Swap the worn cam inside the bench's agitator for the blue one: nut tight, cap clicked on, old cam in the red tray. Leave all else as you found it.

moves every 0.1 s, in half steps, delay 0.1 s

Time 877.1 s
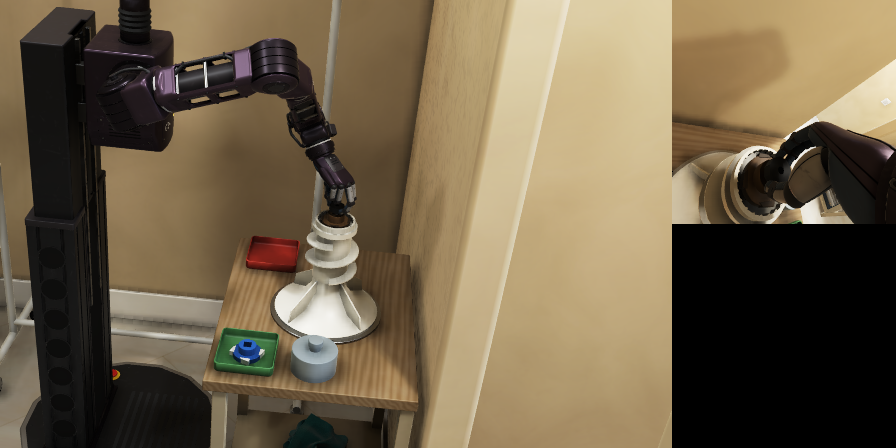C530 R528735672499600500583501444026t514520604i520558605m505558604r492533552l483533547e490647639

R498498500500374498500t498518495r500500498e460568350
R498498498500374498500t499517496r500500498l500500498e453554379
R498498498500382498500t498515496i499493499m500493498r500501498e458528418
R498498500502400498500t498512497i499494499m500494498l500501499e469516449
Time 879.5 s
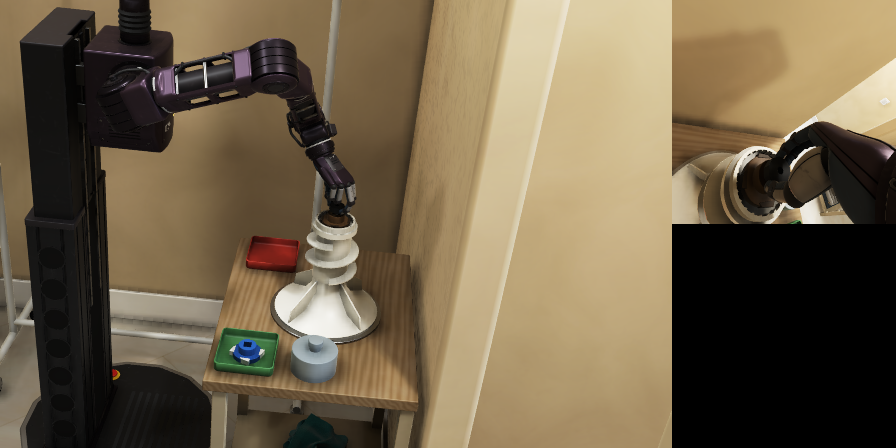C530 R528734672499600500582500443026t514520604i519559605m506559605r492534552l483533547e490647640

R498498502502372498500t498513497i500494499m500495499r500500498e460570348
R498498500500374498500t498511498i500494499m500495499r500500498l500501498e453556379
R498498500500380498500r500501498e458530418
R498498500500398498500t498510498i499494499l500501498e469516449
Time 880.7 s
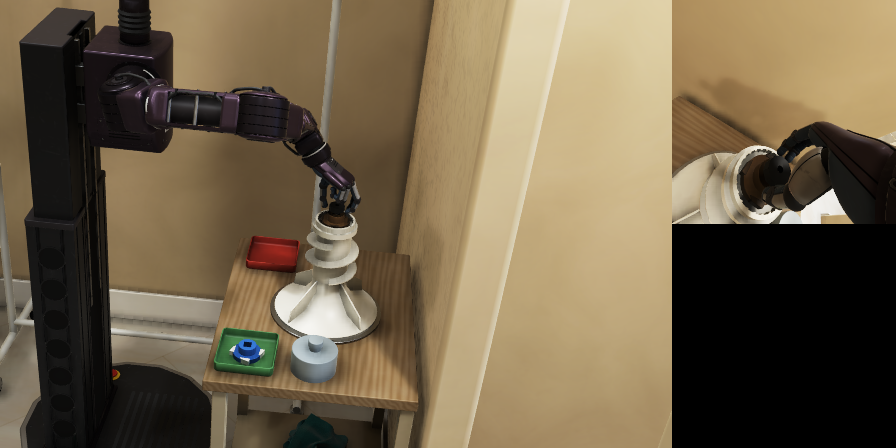C530 R528734671500600501594501466042t513512605i520567605m505566605r492533551l482533546e487662617

R498498500498628500500t500507500i499495500m500495500r500500504l500500504e518432652
R498496500498626500500t500506500e507462631
R498496502498618500500t500505500i500495500m500495500l500501502e504490603
R500496504498600500500t500500499i500495500m500496500e501500578
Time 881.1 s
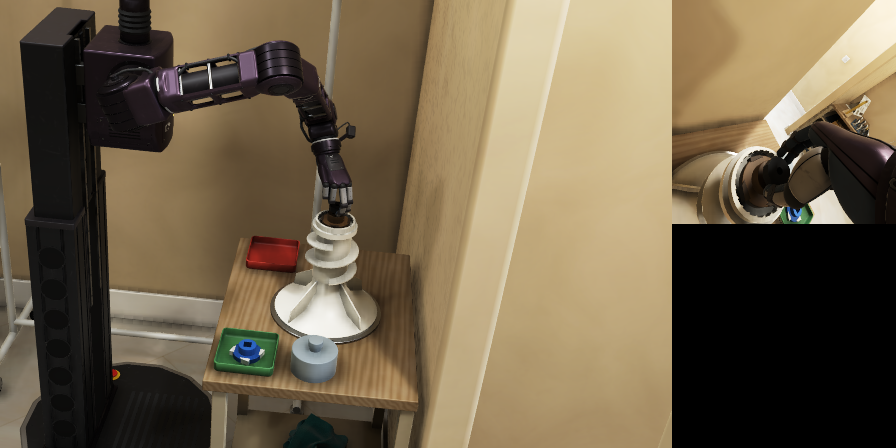C530 R528735671500600500534500406034t512516605i520563605m505562605r492533555l482532550e492650645

R500498502500572500500t501505499i500498499m500498499e500502558
R500498502500536500500t501513497i499496499m500496498r500500498l500500498
R498498502500510500500t502522495i499492498m500492497
R498498500t503522494i499490498m500491497r500500497l501500498
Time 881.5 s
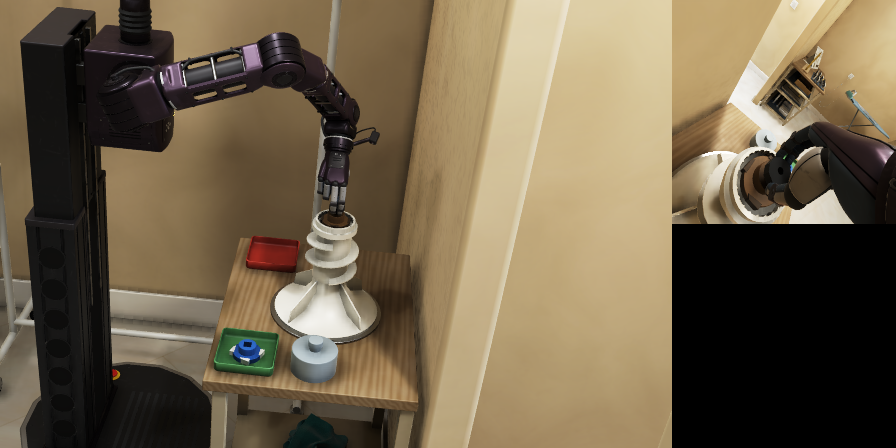C530 R528734672500600500492500400028t512519604i519560605m505560604r492533554l482533549e492650657

Rm500490497l501501498
R498498500500496500500i499490498r500500498
R498498500500468500500r500500498l500500498e498492482
R498498500500434500500t502520494i499491498m500492497r500500498l500500498
R498498500500404500500t501518495i499492498m500493498r500500498e488468457
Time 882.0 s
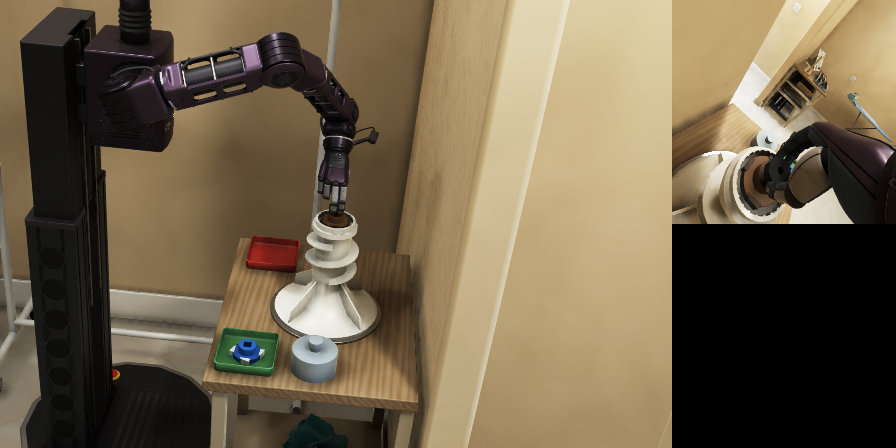C530 R528734672500600500500500400026t513520604i520559605m505558604r492533552l483534547e492649656

R498498500500386500500t500515496i499493498m500494498r500500498l500500498e491480427
R498498500502378500500t500514497i500494499m500495499r500501498e492502391
R498500500502374500500t500512497i500495499m500496499l500501498e488520372
R498500502502374500500t500511497e480548357
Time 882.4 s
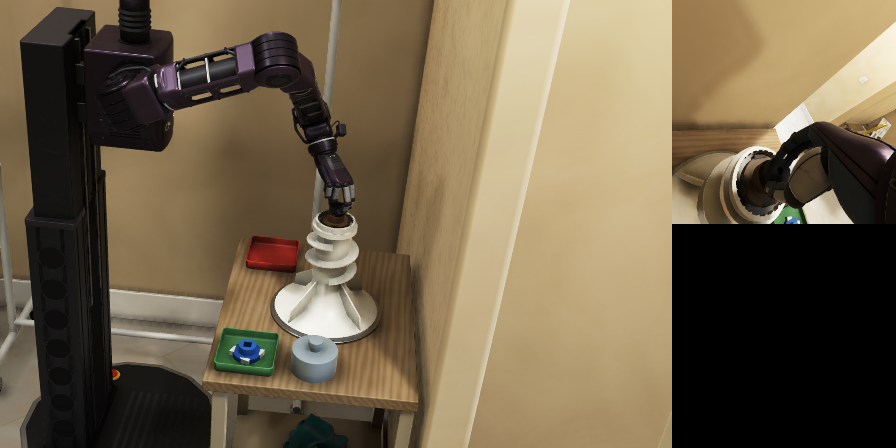C530 R528734672499600500569500427026t513520604i520559605m505559605r492533549l482533544e490646642

R498498502500376500500t499511498i499496499r499501499e467570346
R498498500502374498500i499494499l500501499e455570361
R498500500502378498500t499514496i499493498m500493498e455540401
R498500502500392498500t499514496m500494498r500501499e464518436
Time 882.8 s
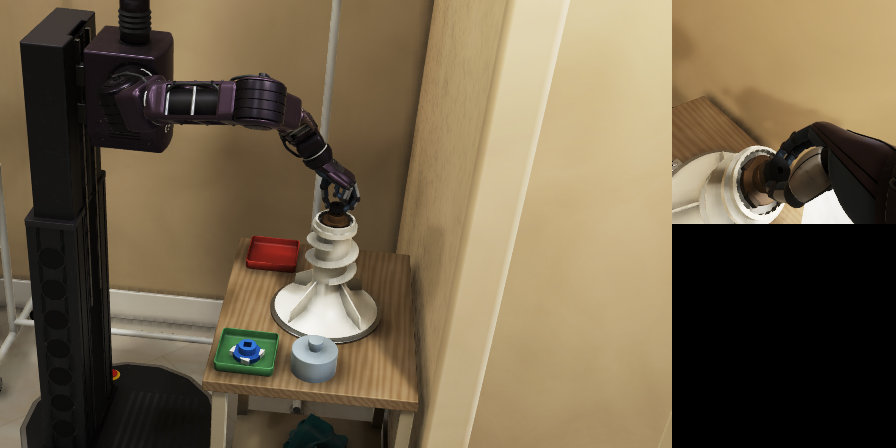C530 R528734671499600500600501507027t513520604i520560605m505559605r491535548l482535543e484657614

R498498502500416498500t499510498i499494499m500495499e476516459
R498498502502478500500t500503500i500498500m500498500
R500500500502544500500t500499500i500501500m500501500r500499501
R498500502500592500500t500497500i500503500m500503500
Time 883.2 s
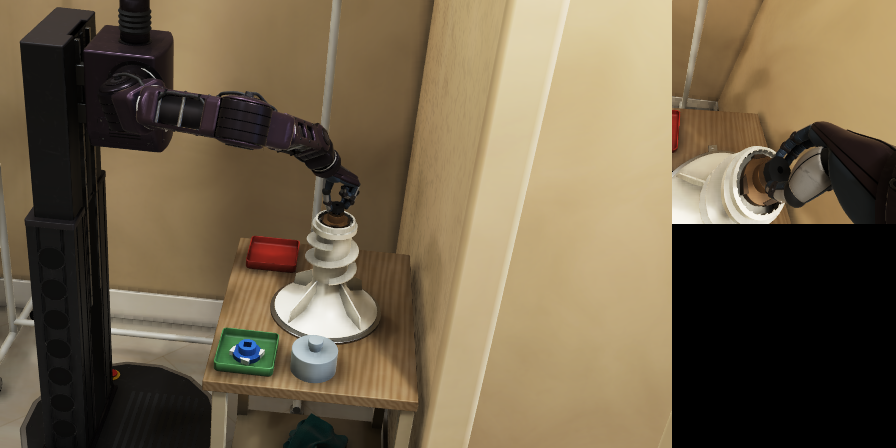C530 R528734671500600500582500557027t513520604i520560605m505560605r491535547l482535542e479661605

R498500502500614500500t501495500i500505500m500504500
R500498504500624500500t500493500i500506500m500506500r500500502l500499503e548486583
R500500504500626500500i500503500m500504500r500501504e551442621
R500498504496626500500r500500504l501498505e540416647
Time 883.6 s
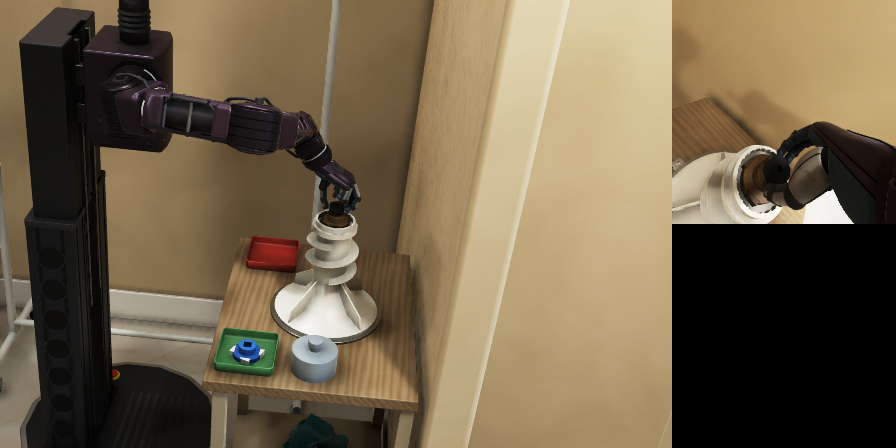C530 R528734671499600501599501488037t513515604i520565605m505564605r492534548l482535543e486664614

R498498502496626500500t500506500i500495500m500495500r500499506l501498505e523420655
R498496500496628500500t500506500e512446644
R500496500498626500500i500495500m500495500e507478617
R500496502498608500500t499500500i499500500m500499500e504498589
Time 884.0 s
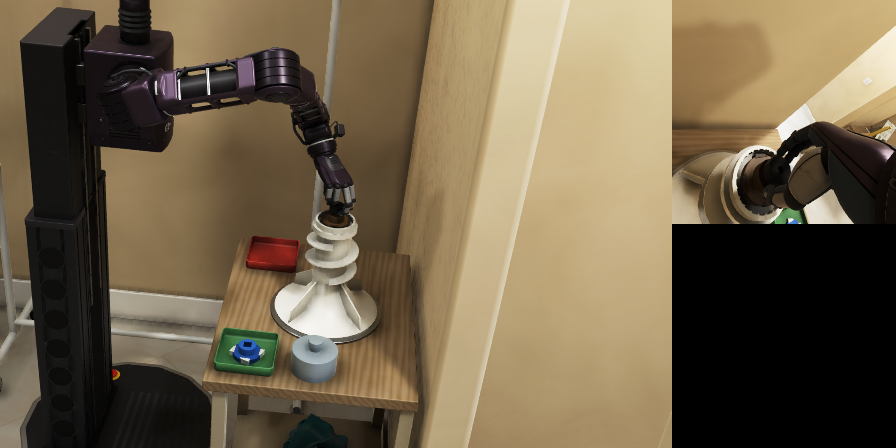C530 R528735671500600500553501415033t513517604i520563605m505563605r492534555l482532549e492650643

R500498502498584500500t500506499i499498500m500498499r500500499e500502566
R500498502500522500500t502514497i499495499m500495498r500500498l500501498
R500498500500456500500t503522494i499490498m499491497r500500497l500500498e493482485
R500496498500408498500t504521494l501500498
